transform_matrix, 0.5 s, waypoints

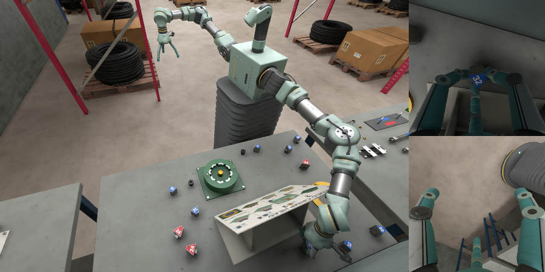R 385 -520 1153, 0 0 -100, 0 100 0, 142, tips 0 -82 147, 71 41 147, -71 41 147. L 249 789 892, -2 12 -99, 81 58 5, 26, tips 0 23 149, 15 -13 148, -15 -13 148. Base. Camera 694 776 1702, -29 -62 -73, -91 42 0
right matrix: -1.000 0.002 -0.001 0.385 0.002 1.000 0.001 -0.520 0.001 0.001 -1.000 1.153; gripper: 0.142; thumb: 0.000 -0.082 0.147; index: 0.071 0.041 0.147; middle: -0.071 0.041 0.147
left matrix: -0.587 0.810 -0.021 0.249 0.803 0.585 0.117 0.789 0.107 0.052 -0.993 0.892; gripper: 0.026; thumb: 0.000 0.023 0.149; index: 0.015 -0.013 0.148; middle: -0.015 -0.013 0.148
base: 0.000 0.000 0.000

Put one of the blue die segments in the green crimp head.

right matrix: -1.000 0.002 0.000 0.384 0.002 1.000 0.001 -0.519 0.000 0.001 -1.000 1.154
left matrix: -0.586 0.810 -0.022 0.240 0.803 0.585 0.116 0.788 0.107 0.051 -0.993 0.914; gripper: 0.012; thumb: 0.000 -0.002 0.135; index: 0.013 0.005 0.143; middle: -0.014 0.005 0.143
base: 0.000 0.000 0.001
